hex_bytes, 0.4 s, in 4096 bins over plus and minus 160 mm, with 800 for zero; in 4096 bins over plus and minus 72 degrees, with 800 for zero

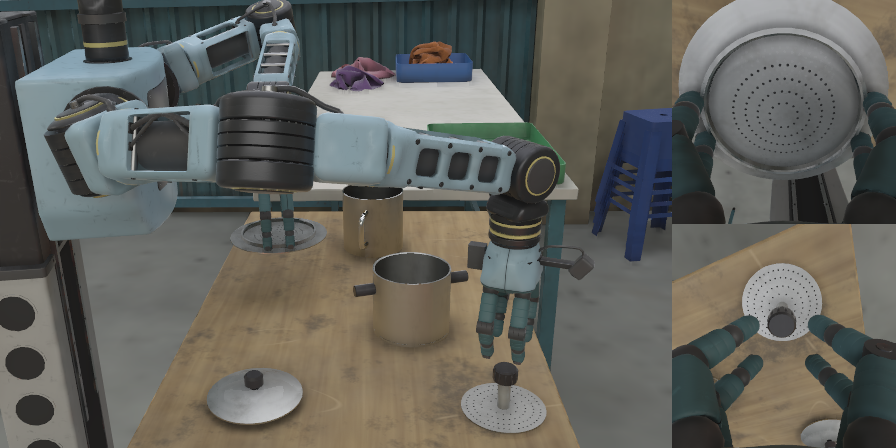R 201 453 770, 0 100 0, -41 0 -91, 36, tips 19 -26 131, 19 26 131, -19 26 131, -19 -26 131. L -115 441 1144, 0 100 0, 12 0 -99, 112, tips 19 68 130, 19 -68 129, -19 -67 130, -19 67 130. Base. Camera 557, -1 36 93, 100 3 0

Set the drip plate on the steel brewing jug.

7FE7FC7FE800800800AC7800800800800800800800800800800800800A964B76178008008000E7800800800800800800800800800800800800800800800
